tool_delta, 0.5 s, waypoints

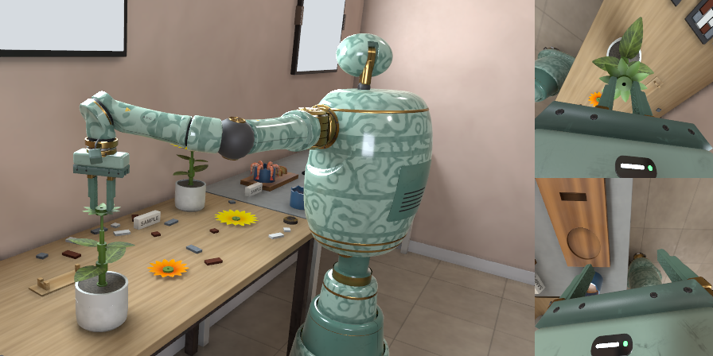R 421 522 2173, 0 100 0, 97 0 -26, 110. L -341 409 1101, 0 100 -1, -100 0 7, 26. Base. Camera 1508, 2 28 96, 100 -9 0

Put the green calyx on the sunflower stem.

R500500500 L500500512500500500494 B500500500
